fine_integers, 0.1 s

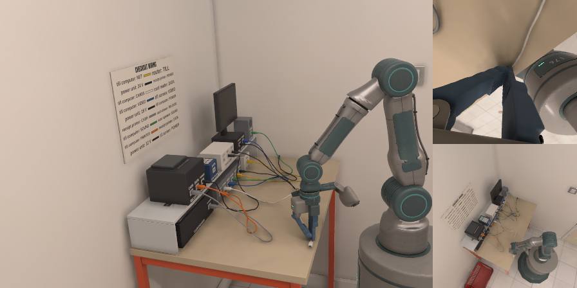R 311 145 835, -1 0 -100, -78 -63 0, 0. Base. Camera -30 1352 1594, 46 -83 -31, -88 -46 -8
31073,14457,83544,28371,-13486,-101,0,0,0,0

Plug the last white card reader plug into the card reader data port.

31115,14428,84030,28350,-13476,21,4000,14,-5,-2
